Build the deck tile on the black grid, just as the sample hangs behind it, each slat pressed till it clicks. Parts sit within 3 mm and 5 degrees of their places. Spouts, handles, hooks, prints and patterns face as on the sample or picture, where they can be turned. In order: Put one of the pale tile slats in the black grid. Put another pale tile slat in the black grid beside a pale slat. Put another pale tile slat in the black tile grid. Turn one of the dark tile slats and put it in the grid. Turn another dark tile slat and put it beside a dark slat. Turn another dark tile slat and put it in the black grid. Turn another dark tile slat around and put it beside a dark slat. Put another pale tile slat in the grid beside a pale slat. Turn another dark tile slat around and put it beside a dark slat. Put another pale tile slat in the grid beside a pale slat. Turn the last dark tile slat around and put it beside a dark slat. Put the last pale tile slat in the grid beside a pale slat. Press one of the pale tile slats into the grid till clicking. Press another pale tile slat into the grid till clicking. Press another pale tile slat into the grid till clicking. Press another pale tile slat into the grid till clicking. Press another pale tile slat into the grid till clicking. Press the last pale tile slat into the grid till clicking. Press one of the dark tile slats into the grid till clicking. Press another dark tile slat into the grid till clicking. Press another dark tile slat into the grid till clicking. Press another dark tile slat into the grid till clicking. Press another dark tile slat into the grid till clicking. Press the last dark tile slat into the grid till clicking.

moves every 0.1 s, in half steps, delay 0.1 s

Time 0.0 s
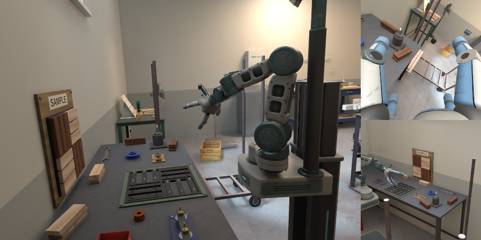C511 R526550557470540586594528520160t500407658i593500658m500593658r407500658e592496455

hold
B501500505
B505500519
B510500538
B514501553
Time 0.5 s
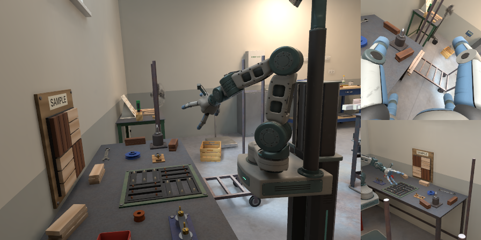C511 R523550554467540585593528523160t500407658i593500658m500593658r407500658e592496455

R499500498 B516501562
B516501563
B515501558
B513501547
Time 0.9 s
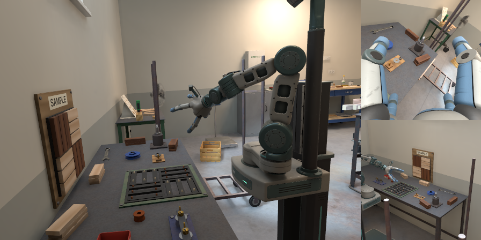C511 R508550537452540578588528540160t500407658i593500658m500593658r407500658e594496452

B509500532
B504500514
hold
R501500502
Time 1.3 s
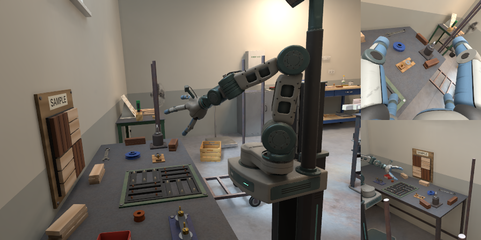C511 R502550529446540574584527547160t500407658i593500658m500593658r407500658e595496451

hold
hold
hold
Rt500506500i500500499m500499499r500500499
Ri483500505r517500505
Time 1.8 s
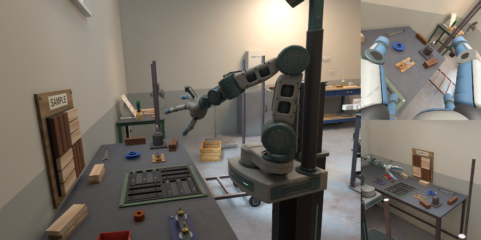C511 R503550529446540574584528547160t500407658i593500658m500593658r407500658e595496451

Ri477500507m500498500r523500507
Ri477500506m500495501r523500506
Ri482500503r524500504
Ri489500501m500496500r524500502
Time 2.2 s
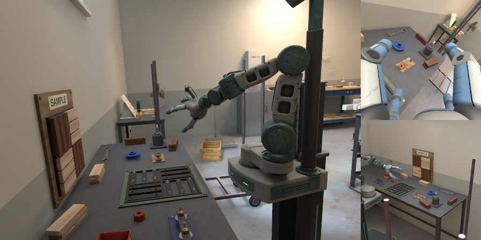C511 R503550529446540574584528547159t500413658i574500663m500591657r426500663e595496451

Ri491500500r524500501
Ri493500499r524500499
Ri493500499r523500497
Ri493500498r523500495
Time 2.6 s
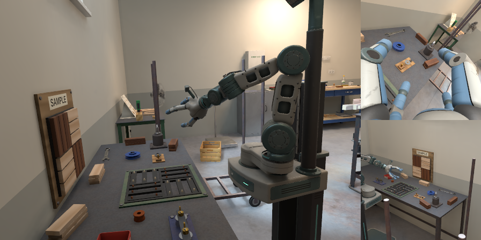C511 R503550529446540574584528547155t500413658i561500664m500587657r454500665e595496451

Ri493500498r523500494
Ri493500498r522500492
R499502498i493500498r521500491
R487506485i493500497r520500489
